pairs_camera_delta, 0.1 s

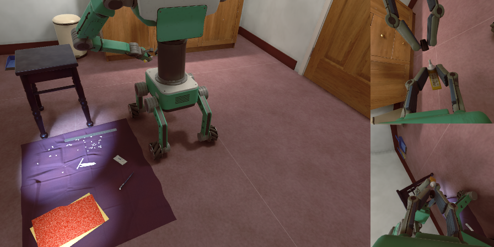R -206 -509 1778, -84 39 37, 46 88 10, 13. L -260 -483 1799, 36 -2 93, 37 92 -13, 20. Base. Camera 1125, 5 -77 -63

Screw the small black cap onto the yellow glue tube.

R: position x=+0 y=+0 z=+0 grip=-2 | L: position x=+3 y=-2 z=-3 grip=-3 | base forward=+0 left=+0 turn_left=+0.0
